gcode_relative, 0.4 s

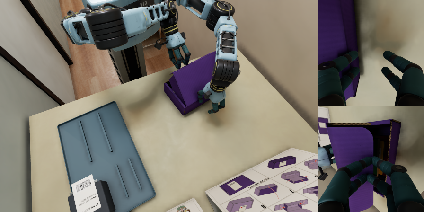R 357 63 152, 61 -6 -79, -78 7 -62, 0, tips 19 -4 131, 19 7 132, -19 -2 128, -19 -14 128. L 561 53 80, 0 0 -100, 100 -9 0, 46, tips 19 30 131, 19 -32 131, -19 -32 131, -19 30 132. Base. Camera 716 -313 706, -40 26 -88, 60 80 -3

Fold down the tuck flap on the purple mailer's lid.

T1 G91 G1 X-14.6 Y1.0 Z13.1 A0.2 B4.0 C0.1 S23.8
T1 M100 (thumb) 0.0 -30.6 5.5
T1 M100 (index) 0.0 36.7 7.6
T1 M100 (middle) 0.0 33.7 6.9
T1 M100 (ring) 0.0 -20.1 4.0
T2 G91 G1 X0.0 Y0.0 Z0.0 A0.0 B0.0 C0.0 S50.0
T2 M100 (index) 0.0 1.1 0.7
T2 M100 (middle) 0.0 1.0 0.8
